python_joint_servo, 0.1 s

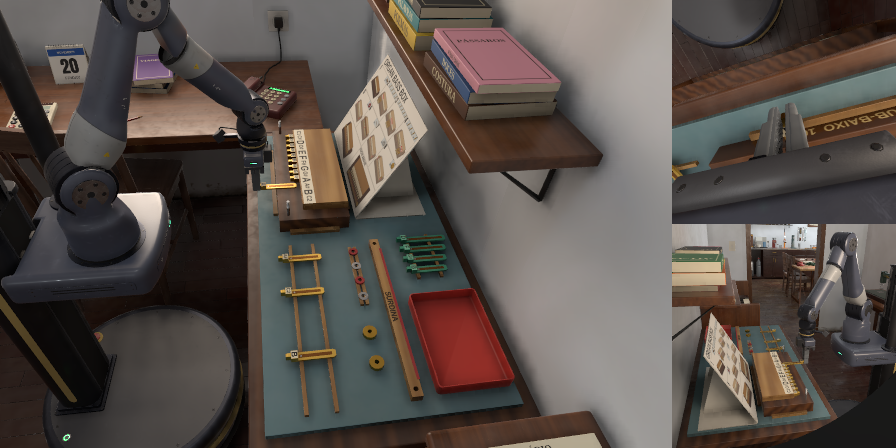R joints -30 35 104 0 42 30, 392 190 69, -1 -1 -100, -1 100 -1, 7. Torso joints 475. Base. Camera 444 -788 830, 12 72 -68, 99 -13 4
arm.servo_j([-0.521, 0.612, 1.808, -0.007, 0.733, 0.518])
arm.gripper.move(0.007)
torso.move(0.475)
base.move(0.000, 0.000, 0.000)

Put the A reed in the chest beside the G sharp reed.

arm.servo_j([-0.514, 0.620, 1.793, -0.008, 0.739, 0.512])
arm.gripper.move(0.000)
